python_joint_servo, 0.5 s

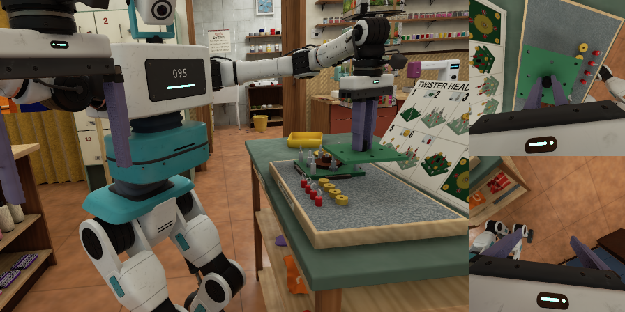R joints -3 109 24 117 -64 99 -147, 331 -386 219, 0 0 -100, 0 -100 0, 128. L joints 94 32 -81 75 -89 102 15, 546 203 136, -2 0 -100, -48 -88 0, 23. Torso joints 272. Base. Camera 707 -564 333, -56 78 -28, 82 57 -6
right.servo_j([-0.050, 1.896, 0.414, 2.038, -1.116, 1.727, -2.561])
right.gripper.move(0.128)
left.servo_j([1.634, 0.560, -1.417, 1.313, -1.558, 1.779, 0.263])
left.gripper.move(0.023)
torso.move(0.272)
base.move(0.000, 0.000, 0.000)

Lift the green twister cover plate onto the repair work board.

right.servo_j([-0.048, 1.893, 0.413, 2.038, -1.116, 1.729, -2.561])
left.servo_j([1.611, 0.357, -1.448, 0.998, -1.617, 1.711, 0.145])
left.gripper.move(0.000)
